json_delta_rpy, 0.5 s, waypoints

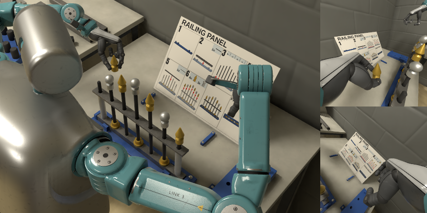R 453 -333 351, -6 16 -98, 96 30 -1, 27, tips 16 18 106, 16 76 108, 6 44 74. L 444 137 217, -39 -59 -71, -84 55 0, 8, tips 15 -31 124, 16 -64 125, 7 -45 62. Base. Camera -215 -690 1117, 50 47 -73, 68 -73 0

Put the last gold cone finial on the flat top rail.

{"right": {"position": {"x": -0.3, "y": 0.1, "z": 0.0}, "grip": 0.29, "thumb": {"thumb_x": 0.2, "thumb_y": -0.9, "thumb_z": 0.9}, "index": {"index_x": 0.9, "index_y": 0.5, "index_z": -0.1}, "middle": {"middle_x": 0.0, "middle_y": 0.0, "middle_z": 0.1}}, "left": {"position": {"x": -78.3, "y": -12.7, "z": 20.0}, "rotation": {"roll": -0.2, "pitch": -0.1, "yaw": -14.9}, "grip": 0.00, "thumb": {"thumb_x": 2.1, "thumb_y": -11.2, "thumb_z": -3.1}, "index": {"index_x": 1.4, "index_y": 12.2, "index_z": -4.3}, "middle": {"middle_x": 0.0, "middle_y": 0.0, "middle_z": -0.1}}, "base": {"forward": -0.5, "left": -0.1, "turn_left": 0.0}}
